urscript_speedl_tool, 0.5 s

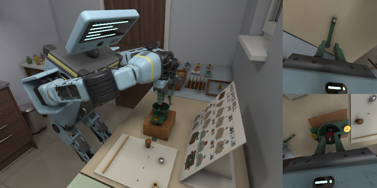R 87 403 673, 0 100 0, -40 0 -92, 29. L 185 522 976, 0 100 0, -100 0 8, 30. Base. Camera 577, -1 48 88, 100 3 0

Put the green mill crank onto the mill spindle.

speedl(in_tool([-0.027, 0.152, -0.091, 0.00, 0.00, 0.15]), a=5) # right
rq_move(189) # right
speedl(in_tool([-0.007, -0.004, 0.075, 0.00, 0.00, 0.02]), a=5) # left
rq_move(255) # left
set_base([0.000, 0.000, 0.000])
